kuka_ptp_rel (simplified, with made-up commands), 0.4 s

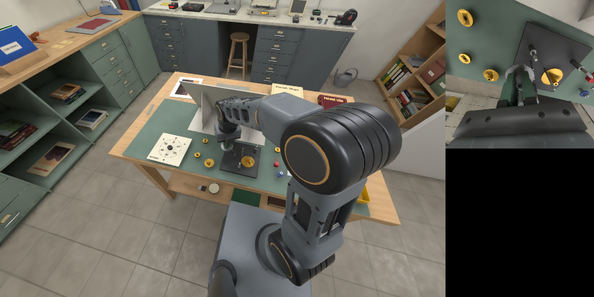R joints -39 15 110 0 54 11, 381 260 115, 1 0 -100, 47 -88 0, 11. Torso joints 474. Camera 9 184 630, 55 14 -83, 25 -97 0

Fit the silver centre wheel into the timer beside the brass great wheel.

PTP_REL {A1 7.01, A2 -8.26, A3 5.09, A4 0.01, A5 3.14, A6 -7.04}
GRIP(0.0)
